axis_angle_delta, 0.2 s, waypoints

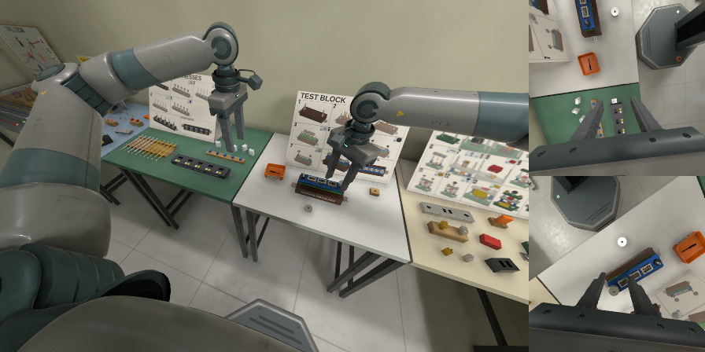R 570 -59 889, 0 -1 -100, 67 74 -1, 53. L 545 281 978, 0 0 -100, -100 1 0, 63. Camera 131 29 1318, 65 24 -73, 35 -94 0

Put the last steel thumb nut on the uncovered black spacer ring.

right position: -3.6 3.4 0.1; rotation: 0.01 0.01 1.00 37.0
left position: 0.0 0.0 0.0
